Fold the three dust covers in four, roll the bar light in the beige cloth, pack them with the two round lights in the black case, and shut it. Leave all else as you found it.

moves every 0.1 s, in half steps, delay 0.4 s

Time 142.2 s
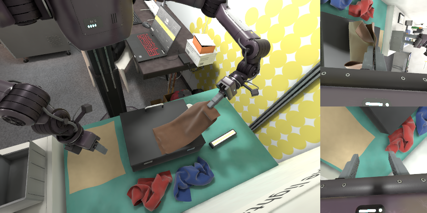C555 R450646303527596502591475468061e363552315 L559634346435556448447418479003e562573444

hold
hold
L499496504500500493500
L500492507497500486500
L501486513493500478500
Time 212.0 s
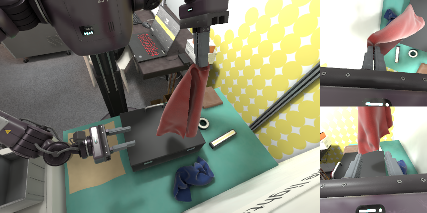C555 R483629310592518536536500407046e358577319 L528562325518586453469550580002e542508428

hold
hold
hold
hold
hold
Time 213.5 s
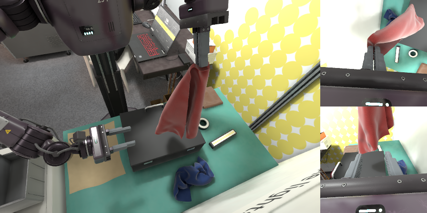C555 R483629310592518536536500407046e358577319 L528562325518586453469550580002e542508428

hold
hold
hold
hold
hold
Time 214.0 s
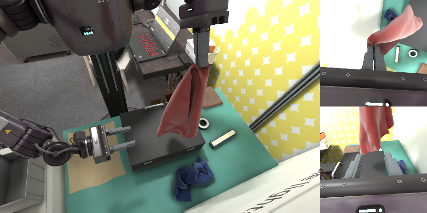C555 R483629310592518536536500407046e358577319 L528562325518586453469550580002e542508428

hold
hold
hold
hold
hold
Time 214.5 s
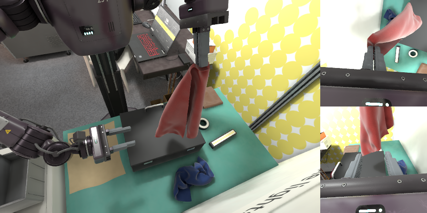C555 R483629310592518536536500407046e358577319 L528562325518586453469550580002e542508428

hold
hold
hold
hold
hold
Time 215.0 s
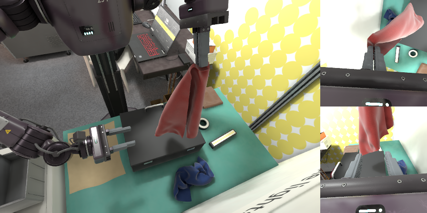C555 R483629310592518536536500407046e358577319 L528562325518586453469550580002e542508428

hold
hold
hold
hold
hold
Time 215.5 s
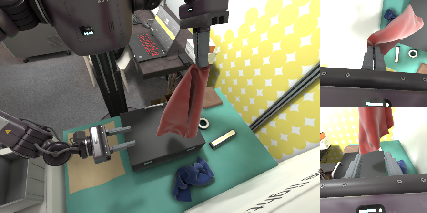C555 R483629310592518536536500407046e358577319 L528562325518586453469550580002e542508428

hold
hold
hold
hold
hold
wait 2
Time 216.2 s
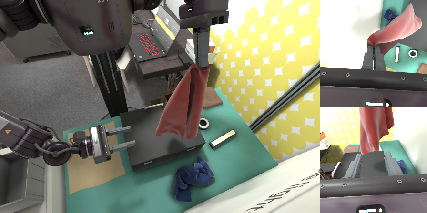C555 R483629310592518536536500407046e358577319 L528562325518586453469550580002e542508428

hold
L500498503500506500500
L500498500500512500500
L501500499500518500500e514516497
L501500499500522500500e523524496
L501498499500524500500
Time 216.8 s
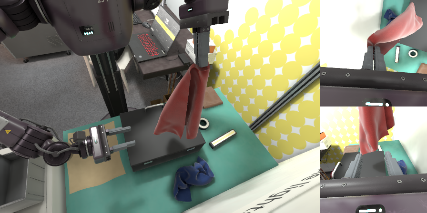C555 R483629310592517536536500407046e358577319 L528562325518586453469550581002e542508428

L500498500500526500500
L499500499500526500500
L499498499500524500500
L499498499500524500500
L499500499500524500500e514516494
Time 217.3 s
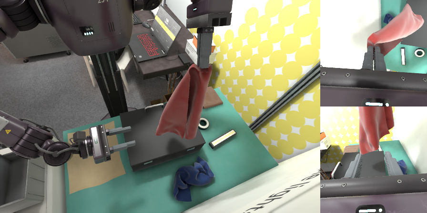C555 R483629310592518536536500407046e357577319 L529562324509587451486550585002e546512429

L499500499500524500500
L499498499500524500500e511516491
Re507496496 L497498500500526500500
L497500500500526500500
L497498500500524500500
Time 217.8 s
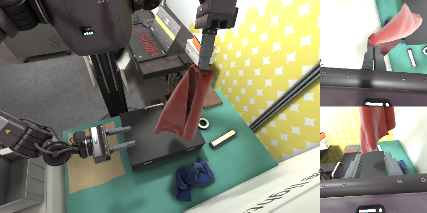C555 R483629310592518536536500407046e357577319 L529562323497587450506550586002e549515430

L497498500500524500500
L496498499500524500500
L496500499500524500500
L497498500499524499500
L497498500500526500500
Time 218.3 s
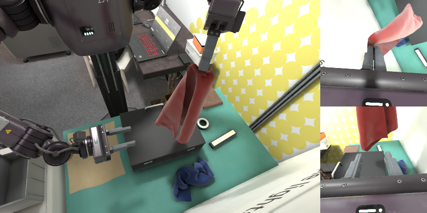C555 R483629310592518536536500407046e358576319 L528562322485587453527550583002e551518429

L496498502500526500500
L494500500499524501500
L494500500500524500500
L497498500500524500500
L497498500500524500500
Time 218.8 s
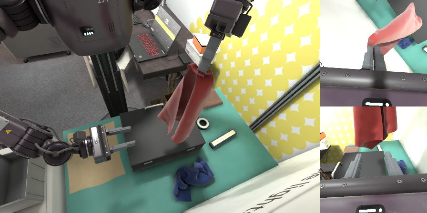C555 R483629310592518536536500407046e358576319 L528562321474587458546550574002e551518427

L496498502500524500500
L494498500500524500500
L494498500500526500500
L496500502500526500500
L497500500500524500500
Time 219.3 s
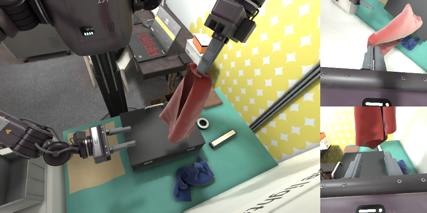C555 R483629310592518536536500407046e358576319 L527562320465587465562550561002e549517423

L497500500500524500500
L496498502500524500500
L496498502500524500500
L497498500499524499500
L497498500499524499500
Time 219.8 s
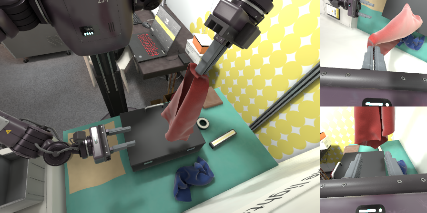C555 R483629310592518536536500407046e358576319 L526562319457587476576550543002e544513416

L496498502500524500500
L496500502500524500500
L496500499500526500500
L497500500500526500500
L496500502500522500500e469500460
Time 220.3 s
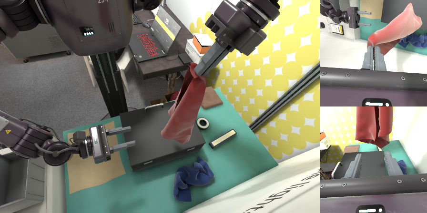C555 R483629310592518536536500407046e358576319 L525562319452587486584550524002e537509409

L496500502499514501500
L497500503499508501500
L500500506
hold
hold
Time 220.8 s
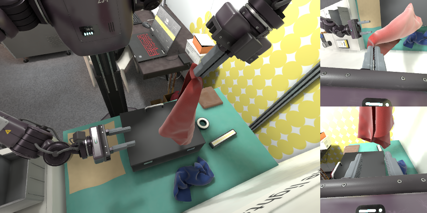C555 R483629310592517536536500407046e358576319 L524562318451587496587550506002e530508402

hold
hold
hold
hold
hold
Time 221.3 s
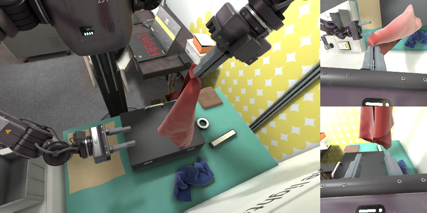C555 R483629310592518536536500407046e358576319 L524562318450587497586550504002e529508401

hold
hold
hold
hold
hold
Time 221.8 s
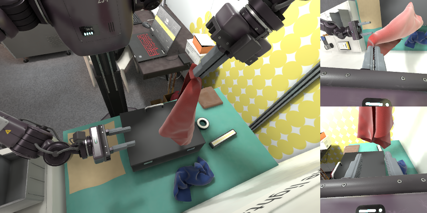C555 R483629310592517536536500407046e358576319 L524563318450587497586550504002e529508401

hold
hold
hold
hold
hold
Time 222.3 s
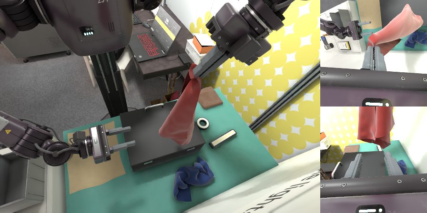C555 R483629310592517536536500407046e358576319 L524563318450587497586550504002e529508401

hold
hold
hold
hold
hold
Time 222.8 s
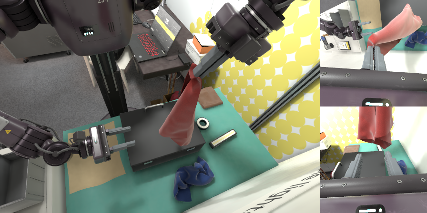C555 R483629310592517536536500407046e358576319 L524563318450587497586550504002e529508401

hold
hold
hold
hold
hold
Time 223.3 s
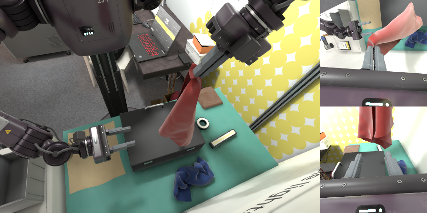C555 R483629310592517536536500407046e358576319 L524563318450587497586550504002e529508401

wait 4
R506500505500500497497
R514504508501498496495
R522506512503496494500
R529506513504496490500
R533508514504496490500
R532510516504496490494
R530508515504496490500
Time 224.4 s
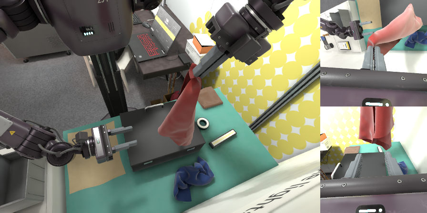C555 R486630311592514538538500408046e361579318 L524562318450587497586550504002e529508401

R529510513504496490497
R529508513504498490500
R530508515504496490500
R524506512504496493500
R516504509503498494500
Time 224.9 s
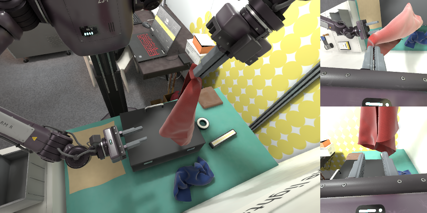C555 R494632314591505542542500409032e368585317 L524563318450587497586550504002e529508401

R506502505
hold
hold
hold
R500498503
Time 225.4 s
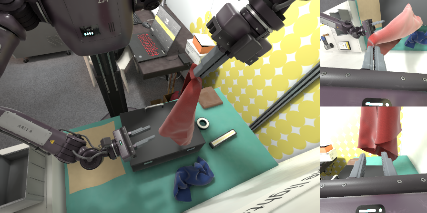C555 R501635317590497544544500410032e376593318 L525563318450587497586550504002e529508401

hold
hold
hold
hold
hold
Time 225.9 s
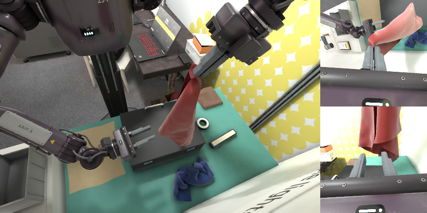C555 R501634317590497544544500410032e376593318 L524562318450587497586550504002e529508401

hold
hold
hold
hold
hold
